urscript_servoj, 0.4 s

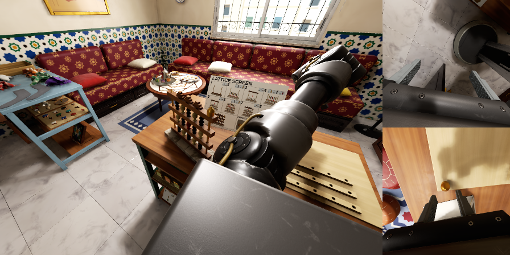R joints 51 120 -109 52 -54 47 30, -104 -857 877, 1 0 -100, -6 100 0, 42. L joints 140 8 -122 129 -42 25 130, 377 86 974, 0 0 -100, -98 -22 0, 110. Torso joints 633. Base. Head -62 40. Camera 91 -76 1338, 36 -67 -64, -88 -47 0
servoj([0.8956, 2.0928, -1.9068, 0.9002, -0.9376, 0.8135, 0.5308]) # right
rq_move(158) # right
servoj([2.4348, 0.1437, -2.1307, 2.2491, -0.7354, 0.4402, 2.2717]) # left
rq_move(0) # left
set_torso([0.633])
set_base([0.000, 0.000, 0.0000])
set_head([-1.0769, 0.6964])

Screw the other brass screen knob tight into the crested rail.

servoj([0.9265, 2.0785, -1.9355, 0.8921, -0.9233, 0.7988, 0.5365]) # right
servoj([2.4350, 0.1424, -2.1303, 2.2486, -0.7357, 0.4408, 2.2725]) # left
set_head([-1.0757, 0.6967])
